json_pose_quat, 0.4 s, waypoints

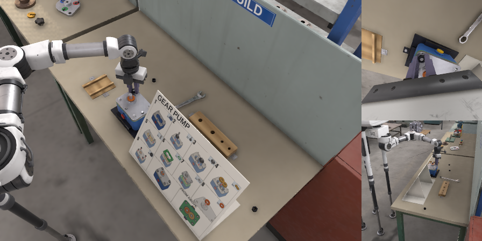R 732 191 99, -1 -1 -100, 58 -82 0, 16. Base. Camera 372 -506 998, 38 42 -82, 77 -63 3
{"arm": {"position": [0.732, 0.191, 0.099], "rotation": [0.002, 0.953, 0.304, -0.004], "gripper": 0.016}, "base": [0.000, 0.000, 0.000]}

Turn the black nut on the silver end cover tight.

{"arm": {"position": [0.733, 0.191, 0.099], "rotation": [0.004, 0.988, -0.151, -0.001], "gripper": 0.010}}
